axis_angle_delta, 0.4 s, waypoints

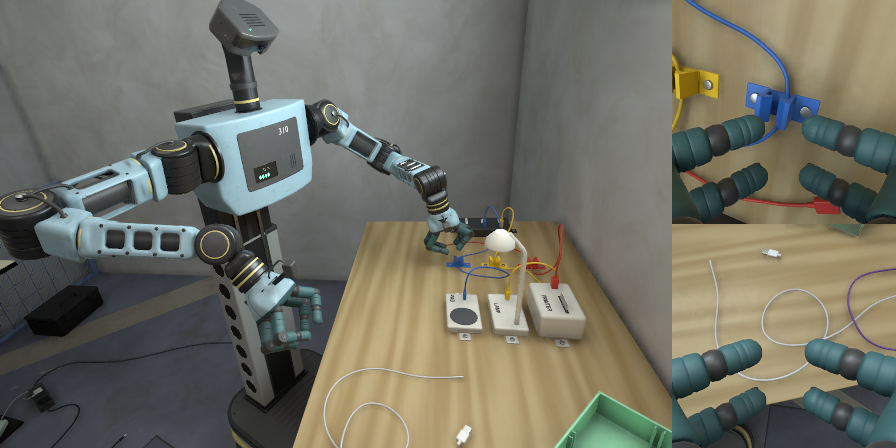R 475 -292 168, 65 18 -74, 26 -96 0, 24, tips 19 -20 109, 19 20 109, -19 20 109, -19 -20 109. L 468 285 37, 27 9 -96, -77 -58 -27, 20, tips 19 18 109, 19 -19 109, -19 -18 109, -19 18 109. Base. Camera 860 -629 617, -60 67 -43, 77 62 -11

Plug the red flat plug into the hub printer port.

right position: 0.0 0.0 0.0; gripper: 2.4; thumb: 0.0 0.0 0.0; index: 0.0 0.1 0.0; middle: 0.0 0.1 0.0; ring: 0.0 -0.1 0.0
left position: -1.7 2.9 1.7; rotation: -0.57 0.23 0.78 29.6; gripper: 2.0; thumb: 0.0 -0.1 0.0; index: 0.0 0.0 0.0; middle: 0.0 0.0 0.0; ring: 0.0 0.0 0.0
base: 0.0 0.0 0.0
